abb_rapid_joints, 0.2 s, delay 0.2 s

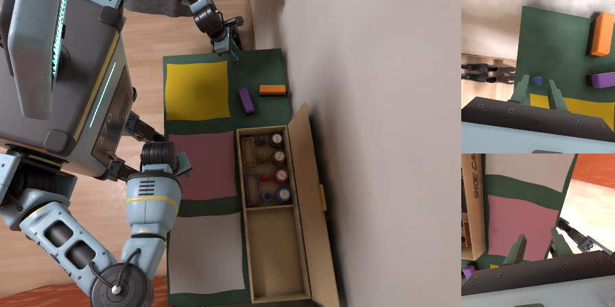R joints 116 29 -112 135 -96 76 -27, 293 -115 157, 6 -7 -100, -74 -67 0, 50. L joints 82 90 -103 130 37 -52 73, 350 429 63, 44 9 -89, 21 -98 0, 37. Torso joints 491. Base. Camera 491 -236 1039, -6 26 -96, 97 23 0
T_ROB_R: MoveAbsJ [115.9,28.9,-112.0,135.3,-96.3,76.0,-26.6], vmax, fine, tool0;
T_ROB_R: g_MoveTo 49.9;
T_ROB_L: MoveAbsJ [81.7,90.3,-103.1,130.4,36.5,-52.1,73.4], vmax, fine, tool0;
T_ROB_L: g_MoveTo 36.6;
Set_torso [490.7];
Set_base [0.0,0.0,0.0];

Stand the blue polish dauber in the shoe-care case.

T_ROB_L: MoveAbsJ [79.4,88.3,-104.4,128.2,32.5,-50.1,76.6], vmax, fine, tool0;
Set_base [0.0,-0.1,0.0];
